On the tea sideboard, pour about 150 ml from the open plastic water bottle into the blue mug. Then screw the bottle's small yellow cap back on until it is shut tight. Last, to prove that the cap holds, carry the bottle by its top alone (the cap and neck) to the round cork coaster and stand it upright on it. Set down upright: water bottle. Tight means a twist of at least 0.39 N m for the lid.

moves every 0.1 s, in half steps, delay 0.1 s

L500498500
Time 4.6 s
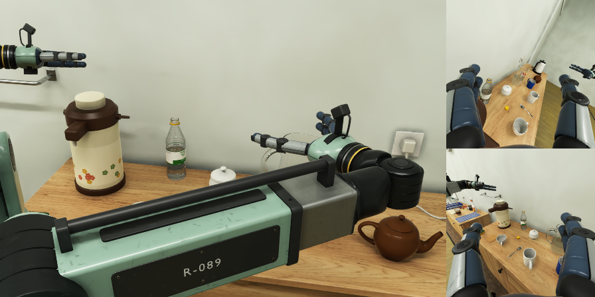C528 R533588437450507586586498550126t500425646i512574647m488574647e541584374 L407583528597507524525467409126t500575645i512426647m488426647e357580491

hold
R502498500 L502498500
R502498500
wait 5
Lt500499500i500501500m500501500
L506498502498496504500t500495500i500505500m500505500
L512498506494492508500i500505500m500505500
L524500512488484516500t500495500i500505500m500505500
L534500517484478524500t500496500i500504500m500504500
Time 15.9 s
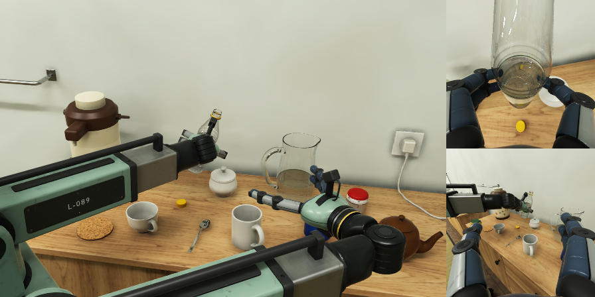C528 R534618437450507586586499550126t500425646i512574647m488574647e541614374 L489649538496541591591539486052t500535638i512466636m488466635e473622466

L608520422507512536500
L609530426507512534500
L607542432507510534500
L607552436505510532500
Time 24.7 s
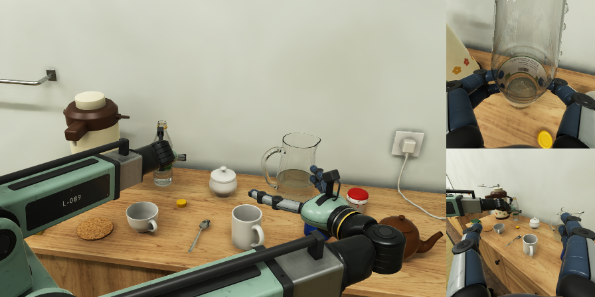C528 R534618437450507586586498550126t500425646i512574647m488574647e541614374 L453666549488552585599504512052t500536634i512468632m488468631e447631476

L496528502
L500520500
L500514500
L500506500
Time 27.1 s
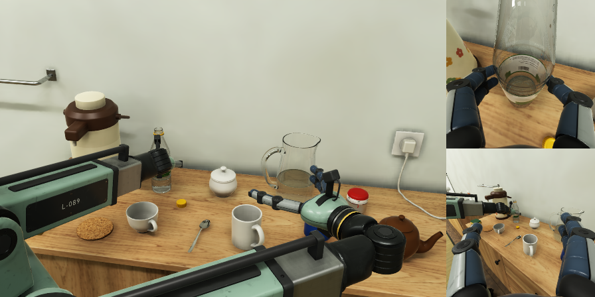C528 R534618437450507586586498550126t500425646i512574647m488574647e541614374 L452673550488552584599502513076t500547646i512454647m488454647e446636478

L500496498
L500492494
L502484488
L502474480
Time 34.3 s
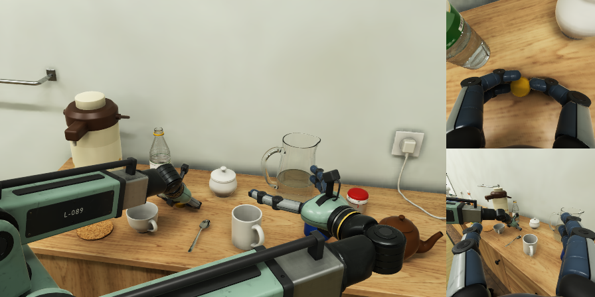C528 R534618437450507586586498550126t500425646i512574647m488574647e541614374 L470693530508574567593519468019t500522629i512492631m488479630e451641470

R486508518t500512500 L500484500
R473516533498502500500t500511499i500489499m500489499 L502464502
R461524547498504500500t500507499i500490499m500490499 L506444504t500498500i500502499
R447534565496504498500t500506500i500496500m500496500 L512424508
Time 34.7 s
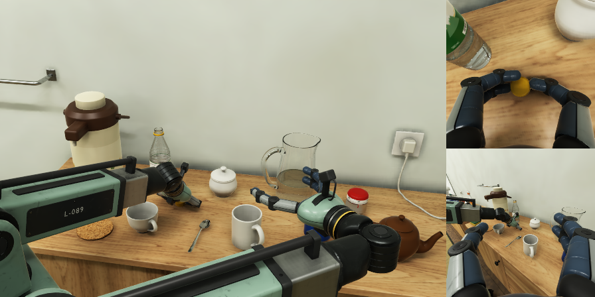C528 R531620440450507586587499550106t500438646i512560647m488560647e538616377 L471690531508574567593519468019t500522629i512492631m488479630e451638470

R436542577496506498500t500506500i500495500m500495500 L518408512
R428546589496506498500t500501500i500499500m500499500 L524394520500502500500
R424550593496506498500t500503501i500491500m500491500 L529386527
R422550596496506500500t500501500i500498500m500498500 L529382535500502500500
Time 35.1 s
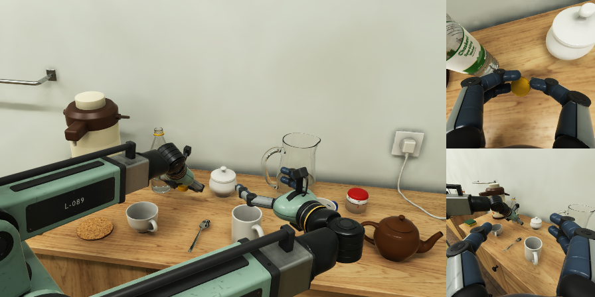C528 R520627454453509588588499547095t500443646i512555647m488555647e527621388 L474675533508574567593519468019t500522629i512492631m488479630e454625473

R422552596496508500500t500503500i500497500m500497500 L529384541500502500500
R422552596496508498500t500516500i500489500m500489500 L523386548
R422552594496508498500t500501500i500501500m500501500 L515388554500502500500
R422552596496506498500 L499394560500504500500
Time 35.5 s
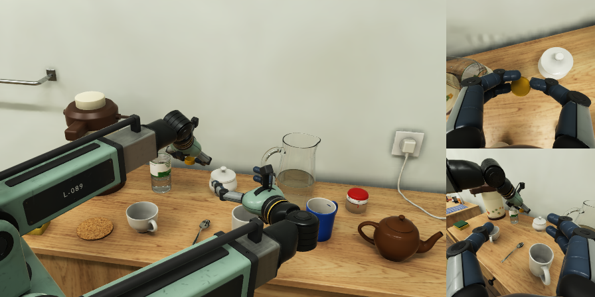C528 R509635468456511589590499544084t500448646i512550647m488550647e518625397 L478658539509574566592519467019t500522629i512492631m488479630e458613478

R422550596496506498500 L485400564
R420552596496506498500 L463414567502504500500
R420550596496508498500 L445426565
R422552596496508500500 L425444559502504500500
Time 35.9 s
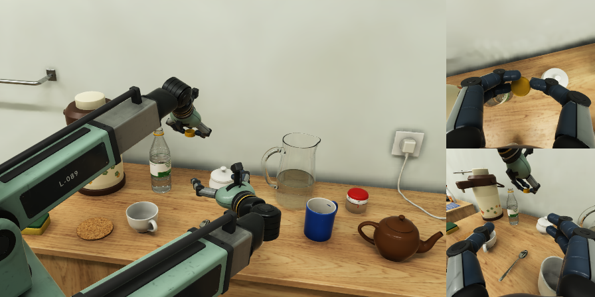C528 R496644485459514590591499541089t500446646i512552647m488552647e506631410 L476641549510575566592519465019t500522629i512492631m488479630e457599489

R422550596496508500500 L415458550
R422552596496506500500 L415474538
R422552596496506498500 L423484529500502500500
R422552596496506498500 L440492519
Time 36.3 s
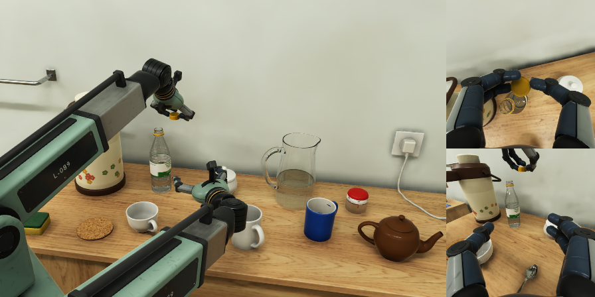C528 R482653502463516591593500538089t500446646i512552647m488552647e494638424 L463633559511574566591519463019t500522629i512492631m488479630e445593496

R422552594496508498500 L456496511
R424548593496508500500 L476498506
R428546589496506498500
R438540577496506498500
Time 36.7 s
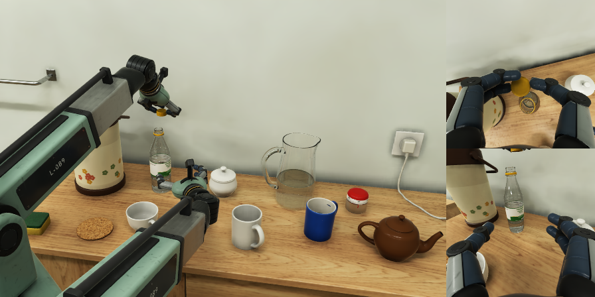C528 R469662518466518592594500534089t500446646i512552647m488552647e483645438 L454632561512574566591519462019t500522629i512492631m488479630e438592498

R447534565
R461524547498504500500 Lt500497499i500501500m500503500
R473516533
R486508518
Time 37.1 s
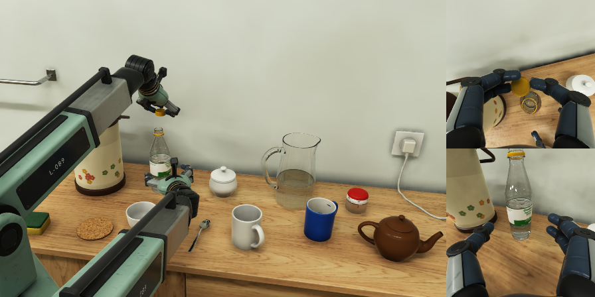C528 R459669530469520593595500532089t500446646i512552647m488552647e474650450 L454632562512574566591519463019t500522629i512492631m488479630e438592499

hold
hold
hold
hold
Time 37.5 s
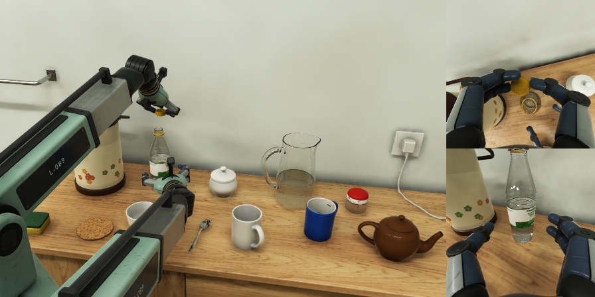C528 R458670533470521593595500531089t500446646i512552647m488552647e472651452 L454632562512574566591519463019t500522629i512492632m488478631e438592499

hold
hold
R502496498 L502496498
hold
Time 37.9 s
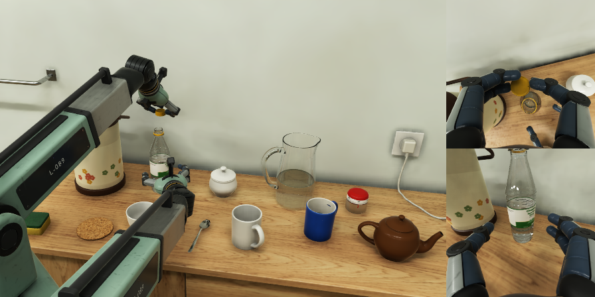C528 R458670533470521593595500531089t500446646i512552647m488552647e472651452 L454632562512574566591519463019t500522629i512492632m488478631e438592499

hold
R500500504t500503500i500498500m500498500 L500502492
R496502514t500514499i500489500m500489500 L500506484
R491504526t500504500i500497500m500497500 L499512470
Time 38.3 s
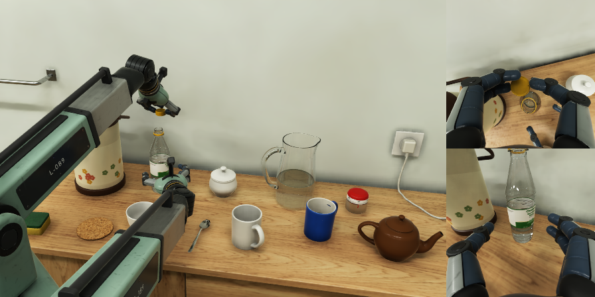C528 R458670533470521593595500531089t500446646i512552647m488552647e472650452 L454632561512574566591519463019t500522629i512492632m488478631e438592498

R487506538t500515499i500488500m500488500 L499514460
R485508546t500497500i500502500m500502500 L497518458
R485510550498500500500 L499520462
R485510550 L499522474
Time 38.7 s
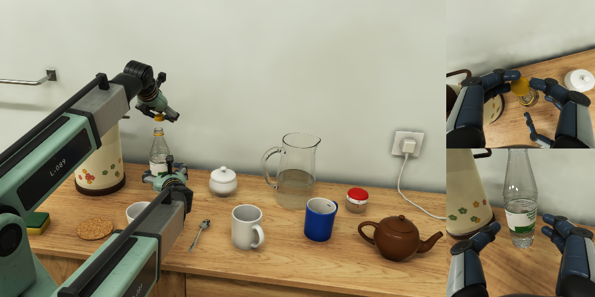C528 R455672540470521593595500531071t500456646i512544647m488544647e470652460 L454635555512574566591519463019t500522629i512492632m488478631e437595491

R487508548 L500520484
R489506538 L500516492
R491504526t500499500 L500512496
R494502514
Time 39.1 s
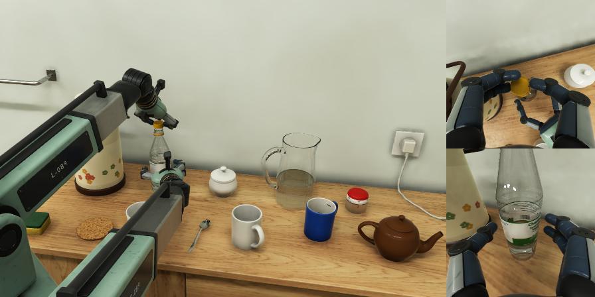C528 R454673547470521593595500531079t500452646i512548647m488548647e469653466 L454638552512574566591519463019t500522629i512492632m488478631e437597489

hold
R500498500
Lm500505498
hold
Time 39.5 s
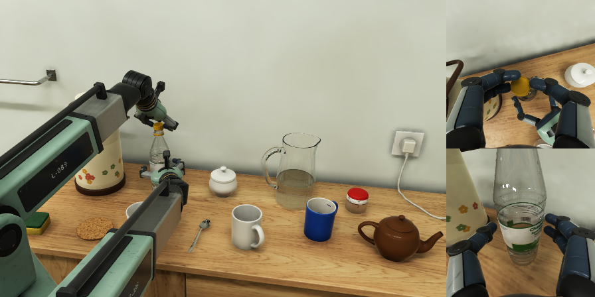C528 R453674549470521593595500531080t500451646i512548647m488548647e468654468 L453639552512574566591519463019t500522629i512492632m488478631e437598489

L502498498
L502502498
L502506500
L502510500
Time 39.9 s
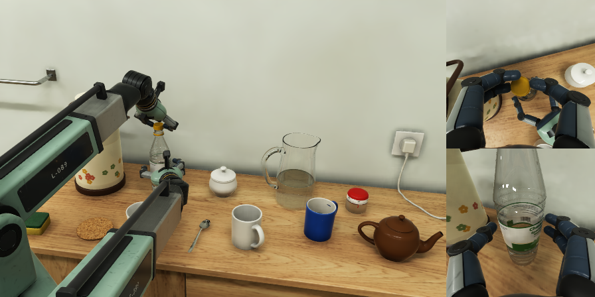C528 R453674549470521593595500531080t500451646i512548647m488548647e468654468 L454639552512574566591519463019t500522629i512492632m488479631e437598489

L500512500
L500512500
L500498498t500497498
Lt500497499m500504499
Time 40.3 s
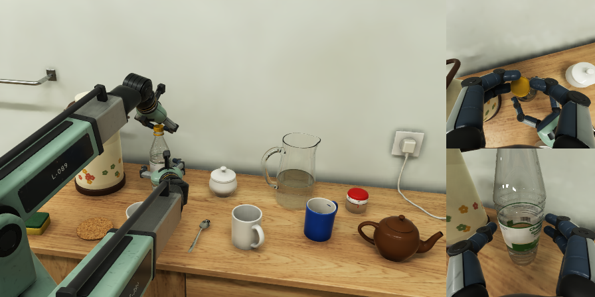C528 R453674549470521593595500531080t500451646i512548647m488548647e468654468 L454641552512574566591519463019t500522629i512492632m488479631e437600489

hold
hold
hold
hold
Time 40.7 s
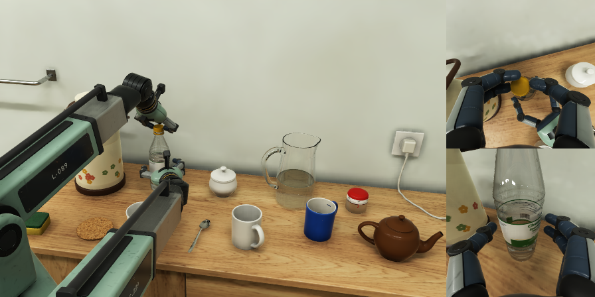C528 R453674549470521593595500531080t500451646i512548647m488548647e468654468 L454641552512574566591519463019t500522629i512492631m488479631e437600489

hold
hold
hold
hold
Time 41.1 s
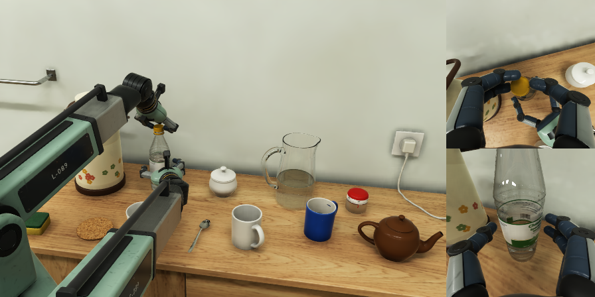C528 R453674549470521593595500531080t500451646i512548647m488548647e468654468 L454641552512574566591519463019t500522629i512492632m488479631e437599489

hold
hold
hold
hold
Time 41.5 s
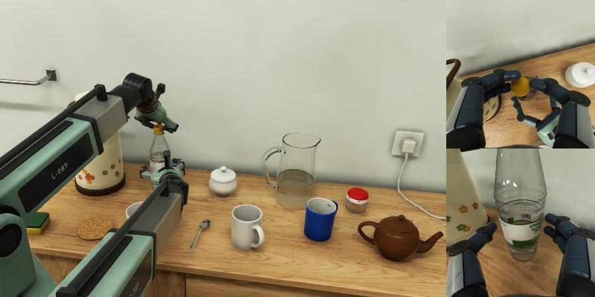C528 R453674549470521593595500531080t500451646i512548647m488548647e468654468 L454641552512574566591519463019t500522629i512492632m488479631e437599489

hold
hold
hold
hold
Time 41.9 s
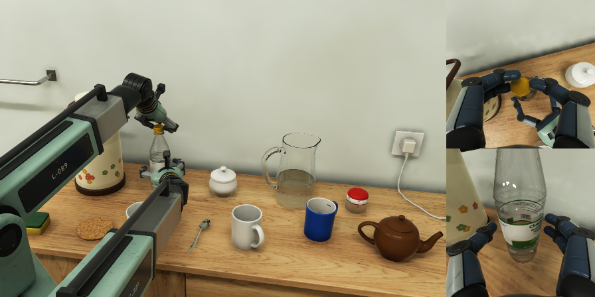C528 R453674549470521593595500531080t500451646i512548647m488548647e468654468 L454641552512574566591519463019t500522629i512492632m488479631e437599489

L500500498
L500502498
L500506498
hold
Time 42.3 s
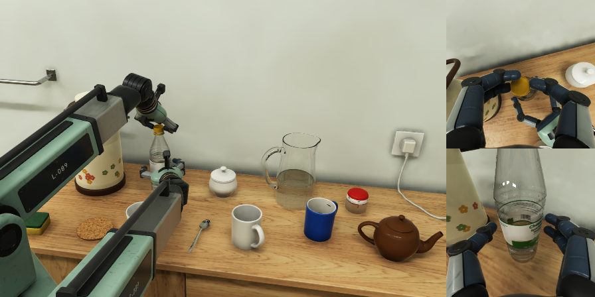C528 R453674549470521593595500531080t500451646i512548647m488548647e468654468 L454641552512574566591519463019t500522629i512492632m488479631e437600489

hold
L502502498
Lm500505498
L500498500t500496498i500502499
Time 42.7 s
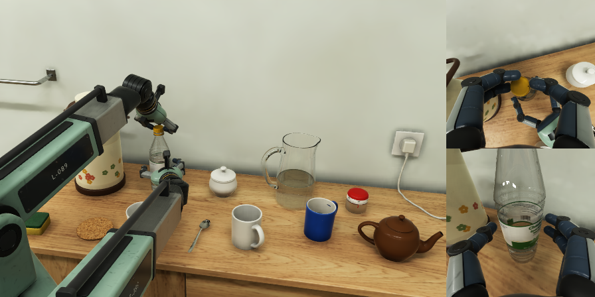C528 R453674549470521593595500531080t500451646i512548647m488548647e468654468 L453642552512574566591519463019t500521629i512492631m488479631e437600489

L500498498
hold
L502498498
hold
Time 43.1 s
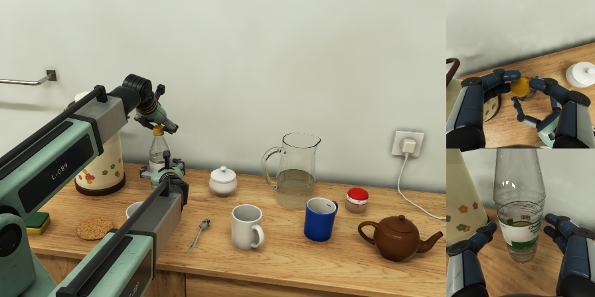C528 R453674549470521593595500531080t500451646i512548647m488548647e468654468 L453642552512574566591519463019t500521629i512492631m488479631e436600489

hold
Rt500502500i500498500m500498500 Lt500497499
Rt500505500i500495500m500495500 Lt500499499i500501499m500502499
Lt500501500i500499500m500499500
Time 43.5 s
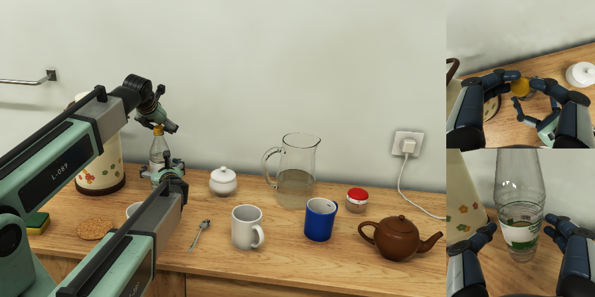C528 R453674549470521593595500531078t500452646i512547647m488547647e468654468 L454642552512574566591519463019t500521629i512492631m488479631e437600489

Ri500495500m500495500 Lt500503500i500497500m500497500
Rt500502500i500495500m500495500 Lt500505500i500495500m500496500
Rt500504500i500495500m500495500 Lt500512500i500477499m500487502
Rt500504500i500495500m500495500 Lt500509501i500477499m500487504
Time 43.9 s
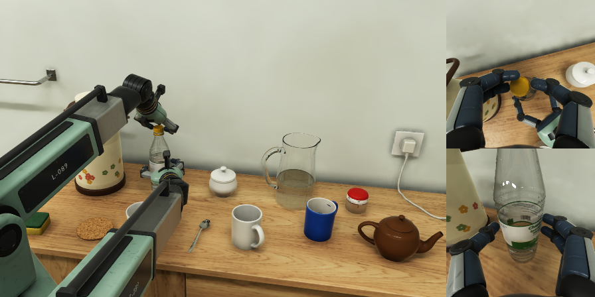C528 R453674549470521593595500531069t500456646i512542647m488542647e468654468 L454642552512574566591519463024t500524629i512490631m488476631e437600489

Rt500505500i500495500m500495500 Li500483499m500491503
Rt500505500i500495500m500495500 Lt500501501i500493500m500500498
Rt500505500i500495500m500495500 Li500499500m500504496
Rt500502500i500498500m500498500 Lt500499500
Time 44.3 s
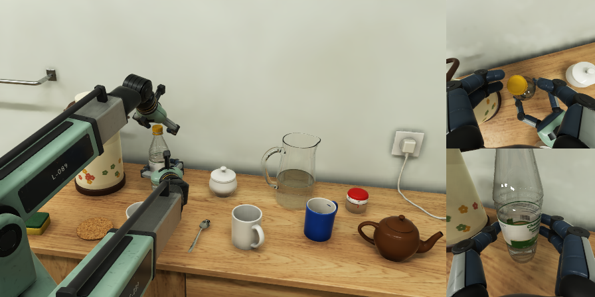C528 R453674549470521593595500531059t500461646i512537647m488537647e468654468 L454642552512574566591519463048t500533630i512469631m488466633e437600489

Rt500515497i500489498m500489498
Rt500528492i500479495m500479495
Rt500533489i500474493m500474493
hold
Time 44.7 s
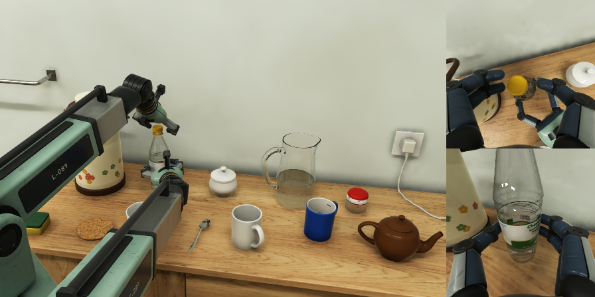C528 R453674549470521593595500531055t500463645i512536646m488536646e468654468 L454642552512574566591519463046t500532630i512469631m488469631e437600489

Rt500532489i500473493m500473493 L502494498
Rt500532490 L502490498
Ri500473493m500473493 L500482500496492498500
L498476504490482492500
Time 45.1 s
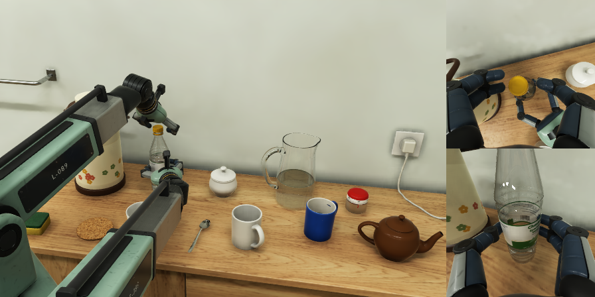C528 R453674549470521593595500531053t500465644i512535646m488535646e468654468 L454641552512574566591519463046t500532630i512469631m488469631e437600489

L498472506480460484500
L496470508469438473500
L496472502459418467500
L496472496453404463500
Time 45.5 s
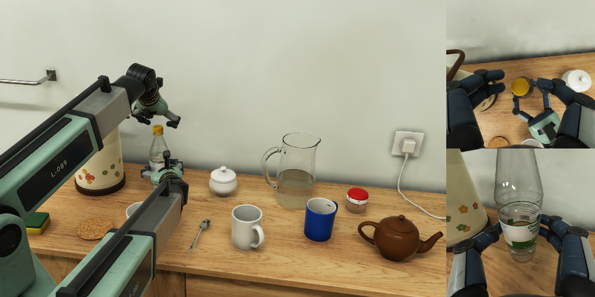C528 R453674549470521593595500531052t500465644i512535646m488535646e468654468 L453638553506580560597509479046t500532630i512469631m488469631e439594494

L496480490449398463500
L498488488447396465500
L500506490447398471500
L502520496444402477500
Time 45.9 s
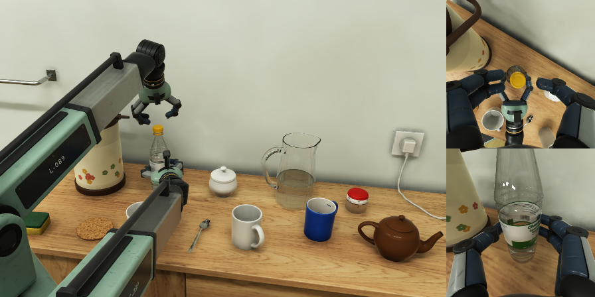C528 R453674549470521593595500531052t500465644i512535646m488535646e468654468 L452635551497595531589489544046t500532630i512469631m488469631e444583512

L502528500452418483500
L502528504462438487500
L502520502476462494500
hold
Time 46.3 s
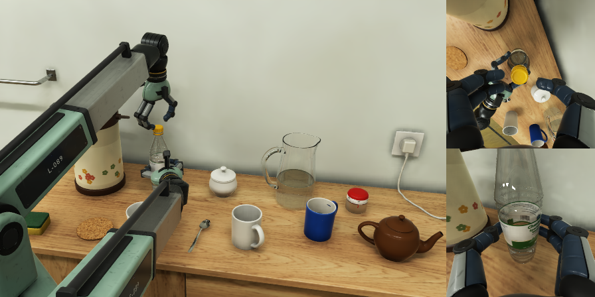C528 R453674549470521593595500531052t500465644i512535646m488535646e468654468 L452640551499600504559498581046t500532630i512469631m488469631e444584526

L502502498
hold
hold
L500506500i500502500m500502500
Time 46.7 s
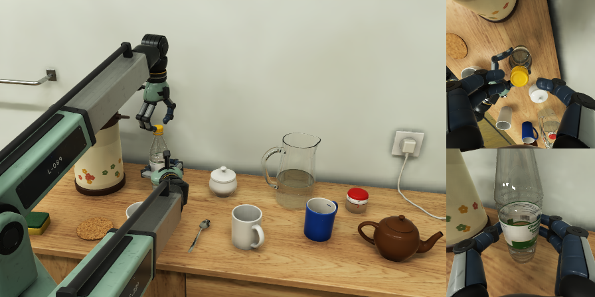C528 R453674549470521593595500531052t500465644i512535646m488535646e468654468 L452640551499600500555500584046t500532630i512469631m488469631e444585527

L498512502t500497500i500505500m500505500
L496518502
L496518502t500494500i500505500m500505500
L498514500t500495500i500505500m500505500
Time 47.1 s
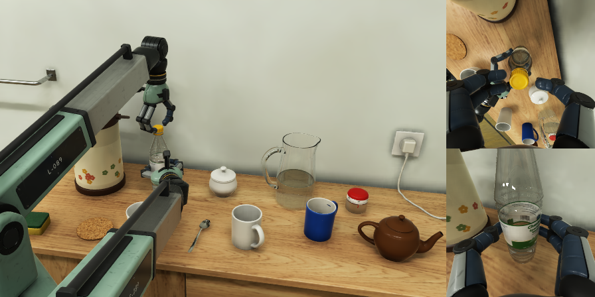C528 R453674549470521593595500531052t500465644i512535646m488535646e468654468 L452643551499600500555500583039t500530630i512473631m488473631e444587528

Lt500496500i500505500m500505500
Lt500497500i500505500m500505500
Lt500497500i500505500m500505500
Lt500497500i500505500m500502500
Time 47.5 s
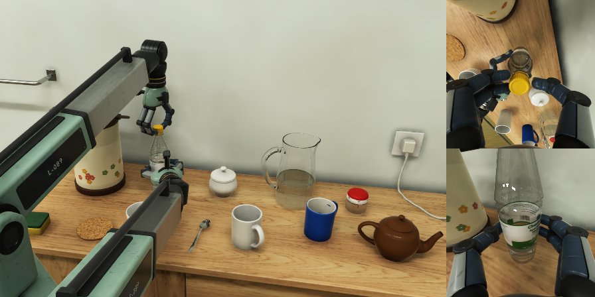C528 R453674549470521593595500531052t500465644i512535646m488535646e468654468 L452645551499600500555500583030t500525630i512478630m488478631e444588528

Lt500497500i500505500m500499500
Lt500499500i500505500
Lt500498498i500502499m500504499
Lt500491495i500507496m500510496
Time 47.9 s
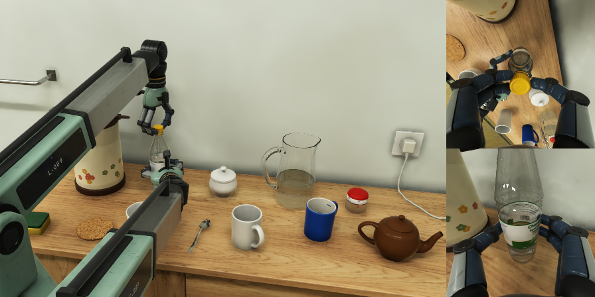C528 R453674549470522593595500531052t500465644i512535646m488535646e468654468 L452644551499600500555500583025t500523630i512482631m488478631e444588528

Lt500489494i500508495m500511496
Lt500489494i500509495
L500496498500502498500t500489494i500509495m500510495
L502496498500518498500t500487494i500511495m500512495
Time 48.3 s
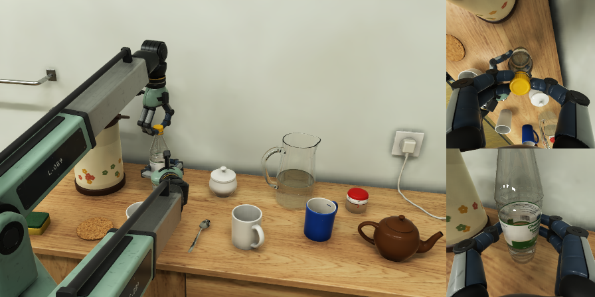C528 R453674549470522593595501531052t500465645i512535646m488535646e468654468 L452645551499600500555500583022t500521629i512484630m488480630e444588528

L502496500500540500500i500512495m500513495
L502498500500568500500t500486493
L502498500500590500500
L502498498500610500500m500513494
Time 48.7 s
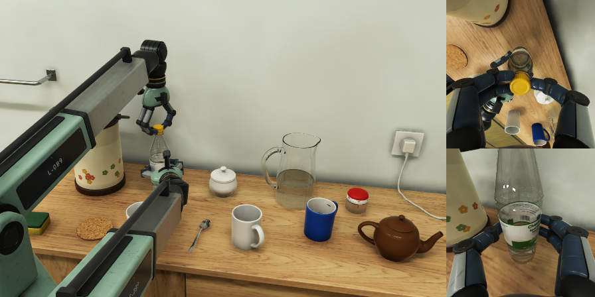C528 R453674549470522593595501531052t500465645i512535646m488535646e468654468 L452645551500600500570500571021t500521629i512484630m488481630e443588528

L504498498500620500500t500484491i500513493m500514493
L504500498500628500500t500483490i500514493m500516492
L504500498500630500500
L502500498500630500500t500483490
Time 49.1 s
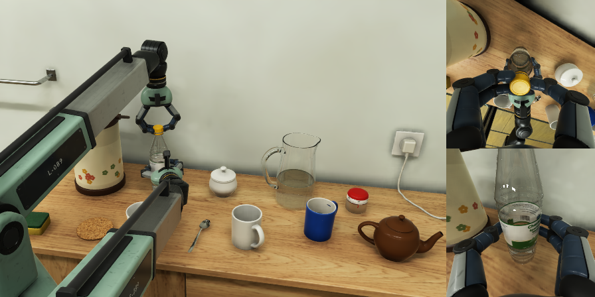C528 R453674549470522593595500531052t500465645i512535646m488535646e468654468 L452645551500600500599500513020t500520629i512485630m488481630e444588528

L502502498500630500500
L502502496500630500500
L502504496500632500500
L502506496500632500500
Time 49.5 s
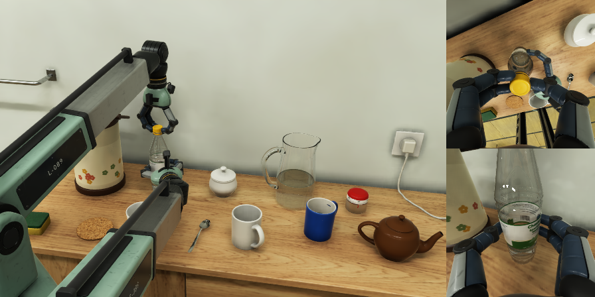C528 R453674549470522593595500531052t500465645i512535646m488535646e468654468 L452645551500600500580500441020t500520629i512485630m488481630e444589528

L502506496500630500500
L502506498500630500500
L500504498500630500500
L500504498500630500500
